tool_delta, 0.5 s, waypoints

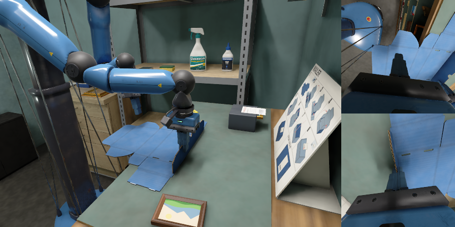R 24 380 601, -1 100 1, -91 -1 42, 2. L -166 350 867, 15 98 -11, 90 -18 -40, 0. Base. Camera 1320, -2 39 92, 100 5 0

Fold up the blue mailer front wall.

R499498505502500497498 L529439487497505500501 B500500500
